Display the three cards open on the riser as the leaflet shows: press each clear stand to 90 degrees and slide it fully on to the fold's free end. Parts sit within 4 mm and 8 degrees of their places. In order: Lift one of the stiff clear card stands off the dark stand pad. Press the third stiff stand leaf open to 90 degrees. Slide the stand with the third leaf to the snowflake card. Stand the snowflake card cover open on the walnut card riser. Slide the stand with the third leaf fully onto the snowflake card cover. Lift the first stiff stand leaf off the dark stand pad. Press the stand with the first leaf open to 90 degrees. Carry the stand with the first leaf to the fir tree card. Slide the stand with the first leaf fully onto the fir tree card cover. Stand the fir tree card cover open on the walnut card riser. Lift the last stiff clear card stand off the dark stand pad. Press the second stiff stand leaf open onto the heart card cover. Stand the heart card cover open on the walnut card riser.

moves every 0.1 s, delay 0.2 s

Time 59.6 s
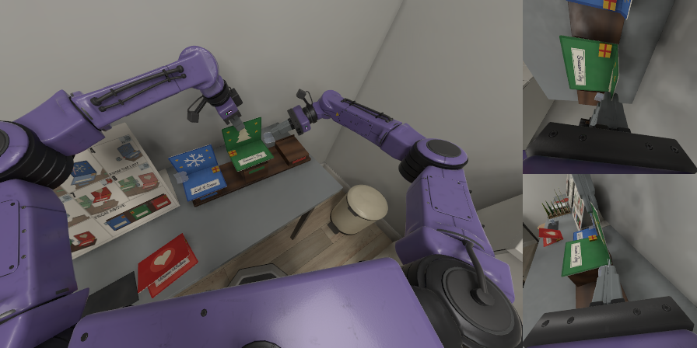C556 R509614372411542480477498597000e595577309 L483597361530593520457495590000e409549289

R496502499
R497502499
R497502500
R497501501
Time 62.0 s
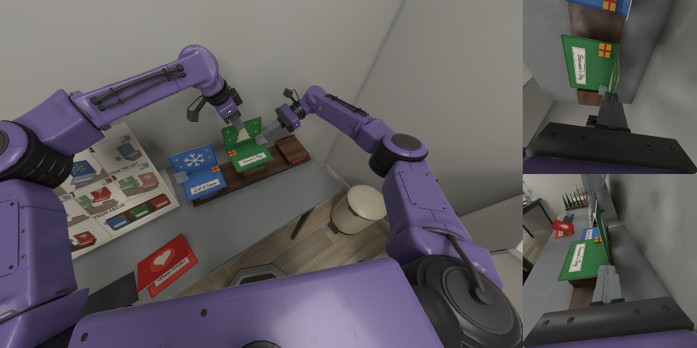C556 R501614371417542463458496590004e579579315 L482597361530593520457495590000e409549289

hold
R501499501
R509495504
R518491508
R521488509
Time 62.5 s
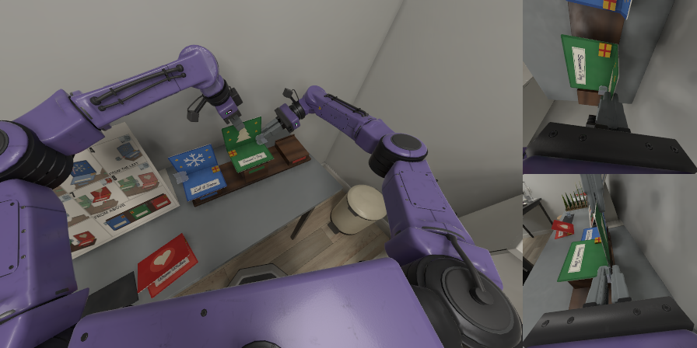C556 R501614371417542463457496590012e579579315 L483597361530593520457495590000e409549289

R519488508
R512491505
R506495503
hold
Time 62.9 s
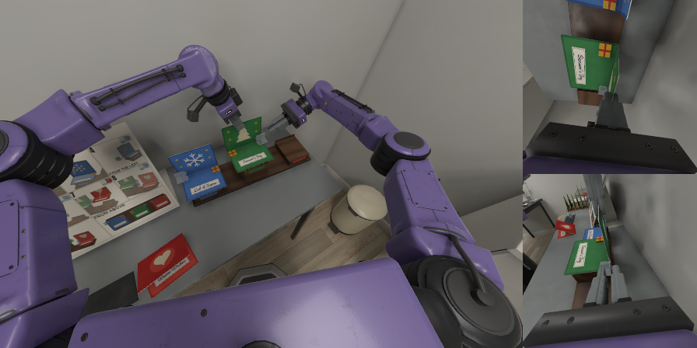C556 R507611374417542463458496590012e580577315 L483597361530593520457495590000e409549289

hold
hold
L501498498501500501500
L503497495502500502500
hold
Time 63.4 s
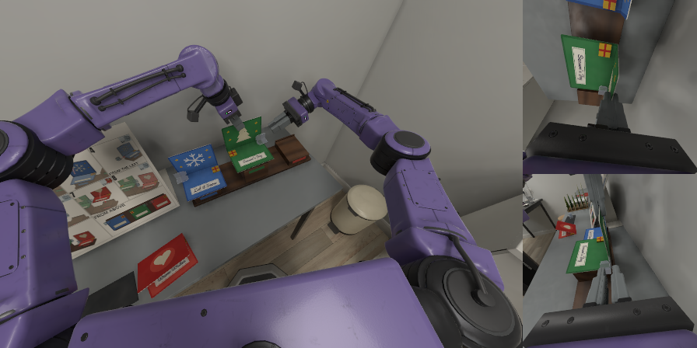C556 R508610374417542463457496590012e580577315 L483597361530593520457495590000e409549289

hold
hold
hold
hold
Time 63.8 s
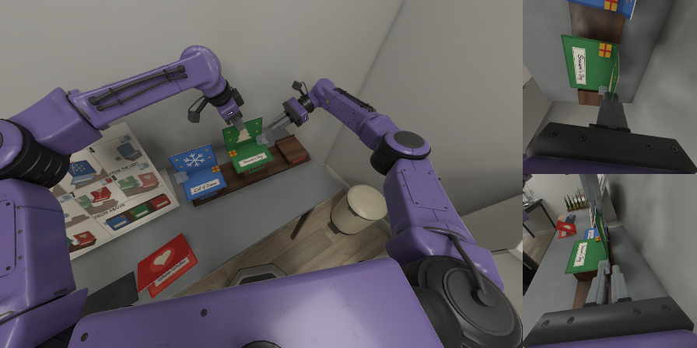C556 R508610374417542463457496590012e579577315 L483596360529593521457492590000e409548289

L500502500
L500503500
L500504500
L500503500
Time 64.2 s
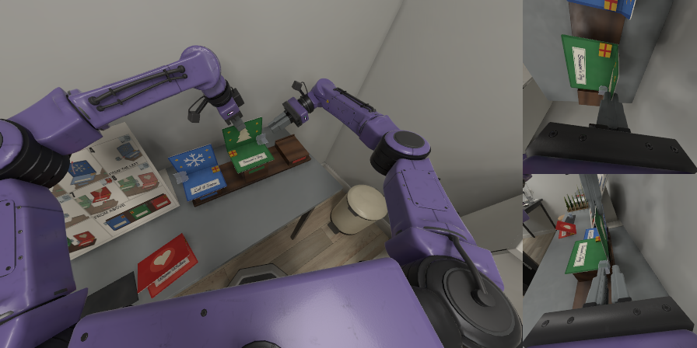C556 R508610374417542463457496590012e579577315 L483596360529593521457492590000e409548288

hold
L500501499500500500524
hold
hold
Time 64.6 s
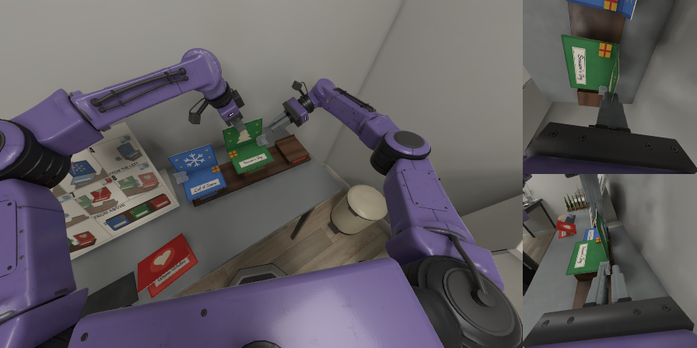C556 R508610374417542463457496590012e580577315 L483597360529593521457492590000e409548289

hold
L499498500
L496489498
L493478495
L492473494
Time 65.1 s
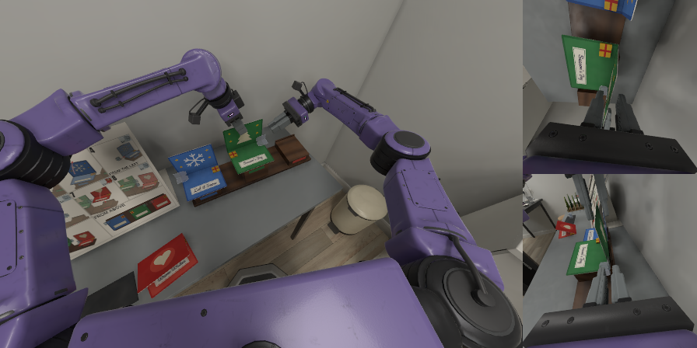C556 R508610374417542463457496590012e580577315 L483597360529593521457492590025e408548289

L493475494
L495483496
hold
hold
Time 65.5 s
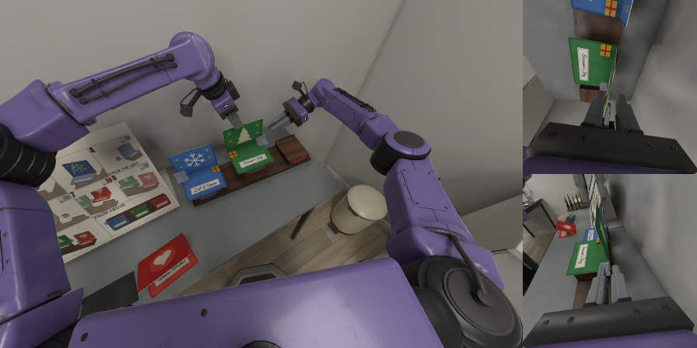C556 R508610374417542463457496590012e580577315 L481589358529593522457492590025e407545287

hold
hold
R501495489501499499488 L502504499501500501506
R501492477502498497500 L504508500e501505503
R502487462503497494500e543488484 L505512500502500501500
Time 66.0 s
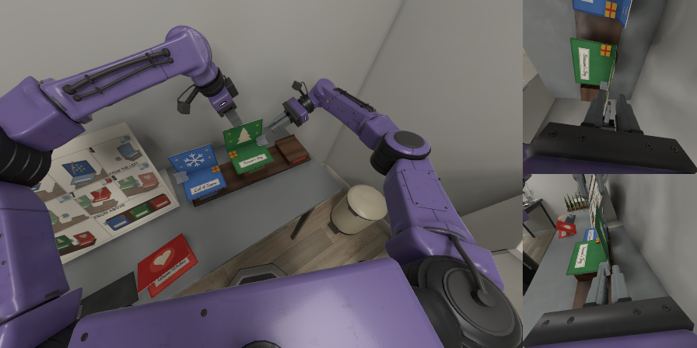C556 R508610374417542463457496590012e579577315 L480588358529593521457492590025e407544286

R501485453504497493500 L506512501
R496491453504497493500 L504512502
R491499458503497495500 L504513502
R485512469 L503513503
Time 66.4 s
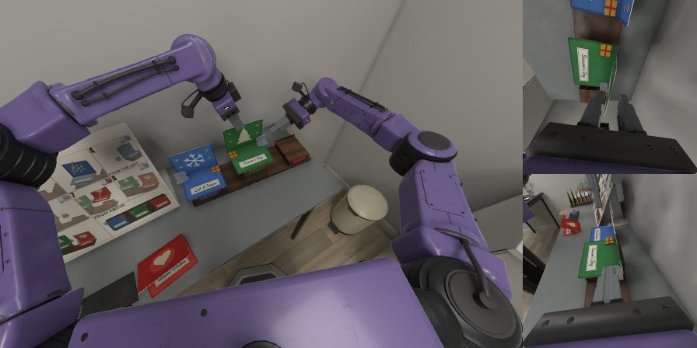C556 R509607365420547462455496589000e591574311 L482591358528593523458491590031e407546287

R481519478 L503513503
R482521486500499499500 L503511503
R484518490 L503509502
hold
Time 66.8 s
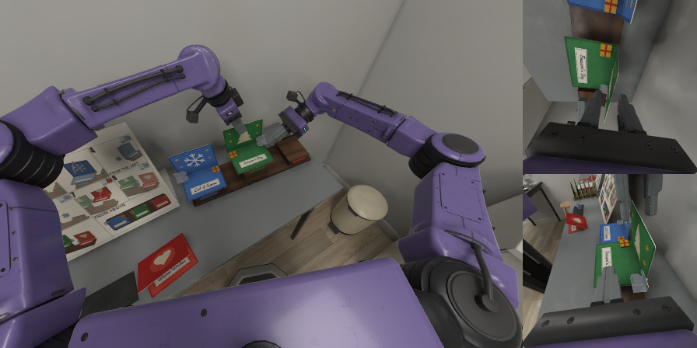C556 R505609353423552462453495588000e597572308 L483595359528593523457490590031e408547288

R495506497
hold
L500500500500500500470
hold
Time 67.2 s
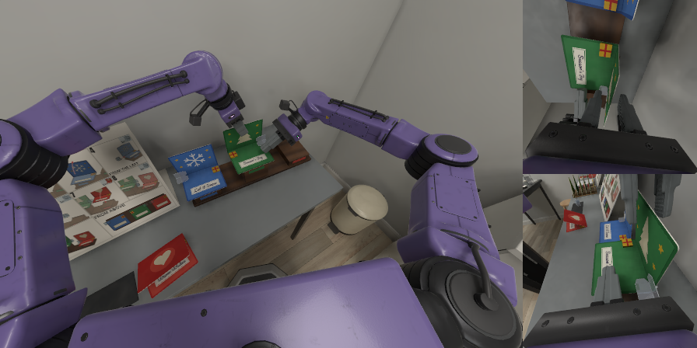C556 R501613351424552461452495588000e596573308 L484598360528593523458490590031e408548288

hold
L500500500
hold
hold
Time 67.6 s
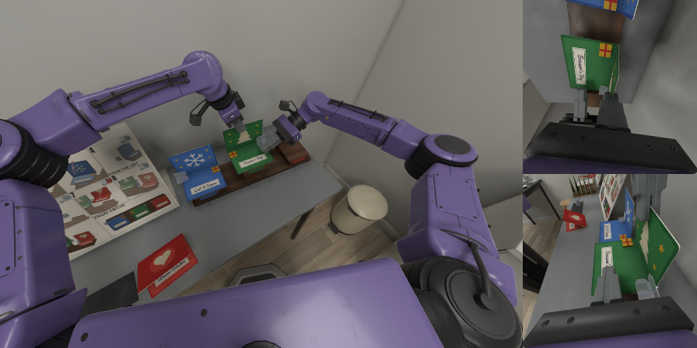C556 R501614351424552462452495588000e596573308 L484598360528593523458490590000e408548288

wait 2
R500505500
R500509500 L500500500499500500500
R500510500e501508498 L499500503496500498500
Re501507498 L497499506493500497500
L496499508490500495500e509511508
L496499509488500494500
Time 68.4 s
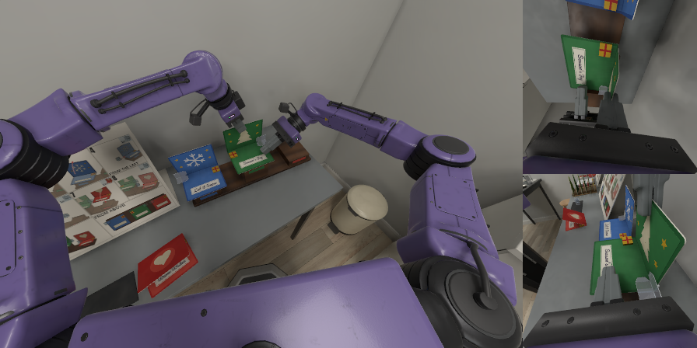C556 R501616351424552462452495588000e596575308 L484598360528593522457491590000e409548289

L496500508489500494500
L497500507491500495500
L498500504
R501498499
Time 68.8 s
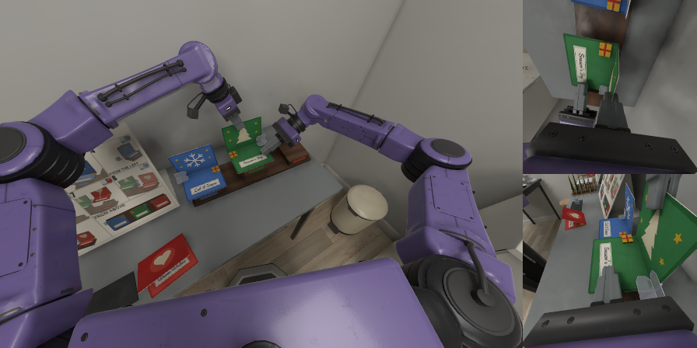C556 R501616351424552462452495588000e596576308 L482597363534594511457505590000e412551291

R506491502 L500499500500500500500
R512482505 L501499499502500501500
R517473509 L501499498503500502500
R520470510 L501499497503500502500
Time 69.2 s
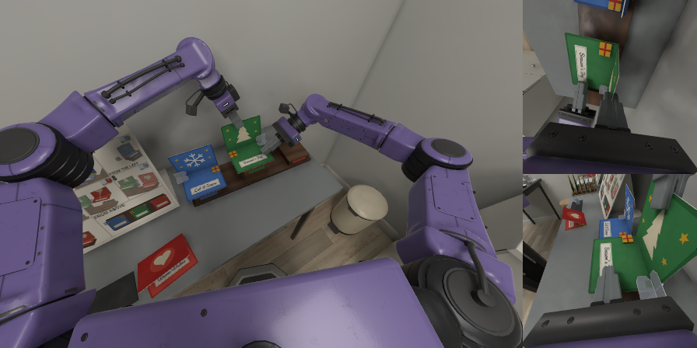C556 R501616351424552462452495588000e596576308 L482597364536593506458510590000e413553292

R519472509
R515477507 L501500498502500501500
R509485504 L500500499
hold
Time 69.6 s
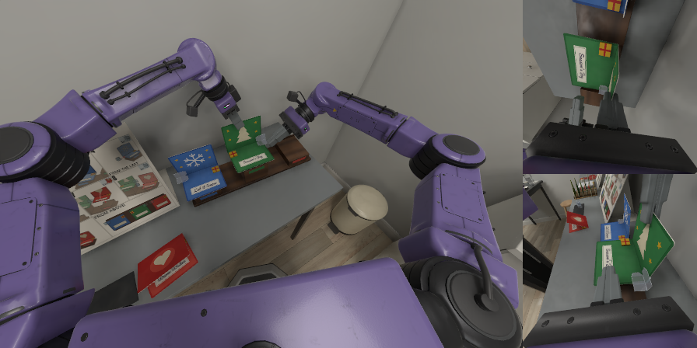C556 R507607354424552462453495588000e598572307 L482597363534594509458507590000e413552291

hold
hold
R500500500
hold
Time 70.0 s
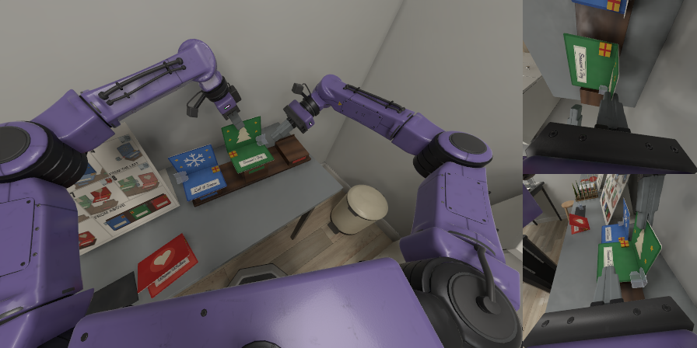C556 R509603355424552462452495588000e598570307 L482597363533594510458505590000e412551291

hold
L501500498502500501500
L501500496504500501500
L501499496504500501500
L501499497
hold
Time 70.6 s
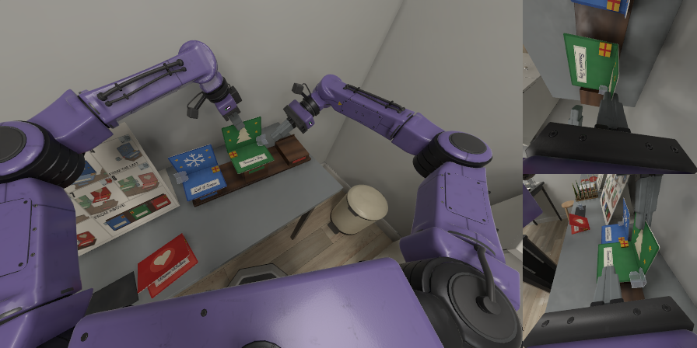C556 R509603355424552461452495588000e598570307 L482597362533594513457503590000e411551291

L500500500500500500524
hold
hold
hold
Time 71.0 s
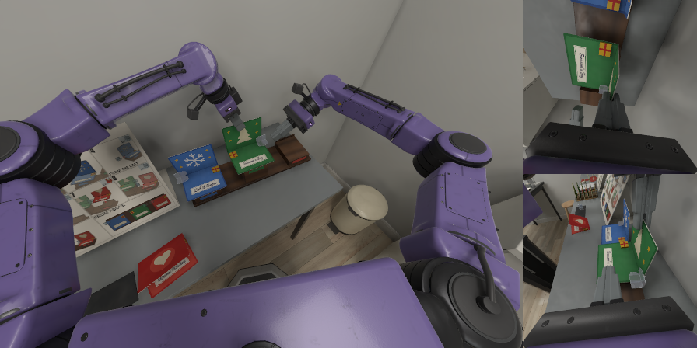C556 R509603355424552461452495588000e598570307 L483597362532594514457501590021e411550290

L500498499
L496489498
L493479497
L491473496
L491475496
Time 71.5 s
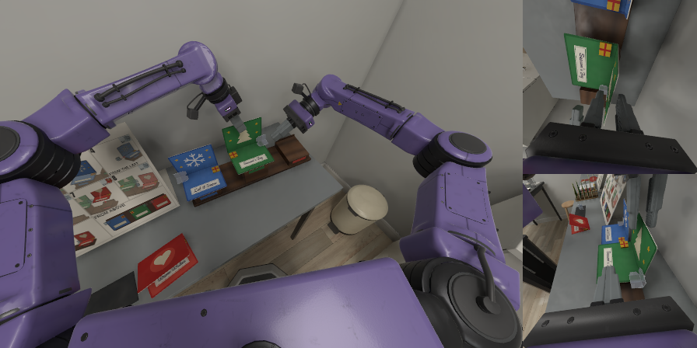C556 R509603355424552462452495588000e598570307 L482596362532594514458502591025e410550290

L494482497
L497491499500500501500
hold
hold
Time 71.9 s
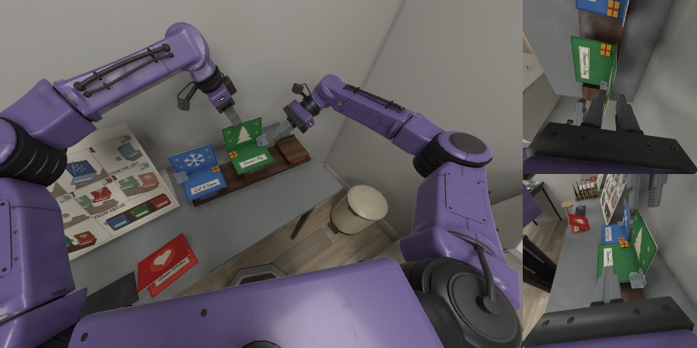C556 R509603355424552462452495588000e598570307 L480588361532594514457501590025e409546288

hold
hold
R501494494 L502500485e490500495
R502487488 L505500470e482498490
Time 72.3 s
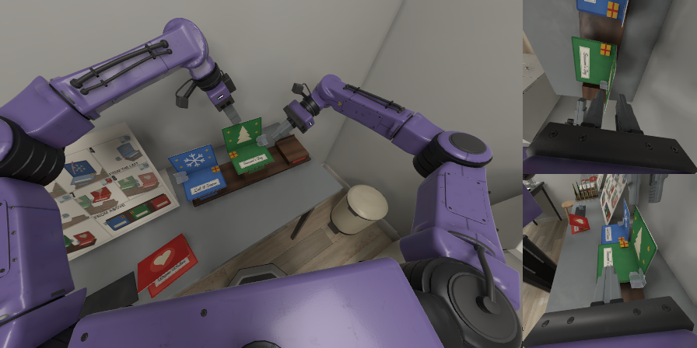C556 R509603355424552462452495588000e598570307 L479588360532594514457501590025e409546288

R503478479 L508500452e473494483
R504471472 L509499440e472490479
R505467469 L510499433e472488476
R505467469 L511499431e475488476
